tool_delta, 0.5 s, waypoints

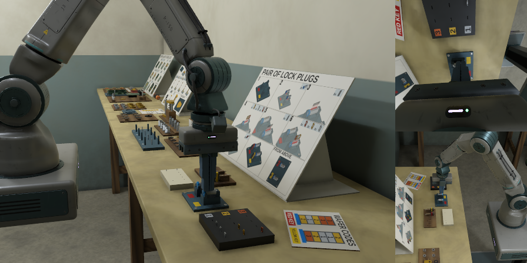R 22 280 766, 0 100 1, -96 1 -29, 0. Camera 331, 0 22 98, 100 0 0

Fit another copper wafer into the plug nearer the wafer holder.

R500500501500500500512
